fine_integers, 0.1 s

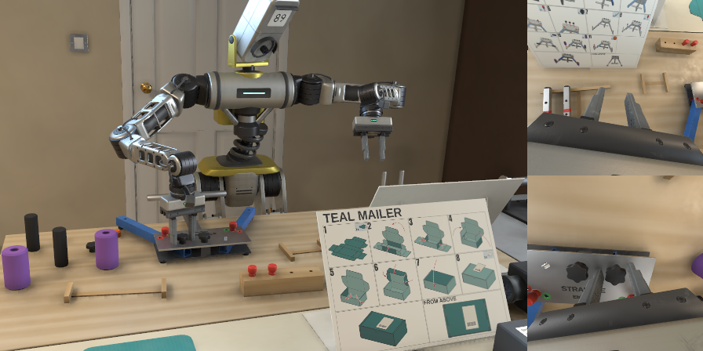R 495 -305 60, 0 0 -100, 28 -96 0, 43. L 457 275 253, 57 -15 -81, -26 -97 -1, 36. Base. Camera 1925 -550 670, -91 30 -28, 30 95 4
49512,-30461,6003,-31073,-4508,-20,4253,45683,27539,25326,28938,-3814,9404,3625,0,0,0

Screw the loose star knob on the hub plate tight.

49464,-30507,6048,-28959,-12137,-8,4253,45683,27546,25312,28940,-3812,9400,3625,-1,-2,1
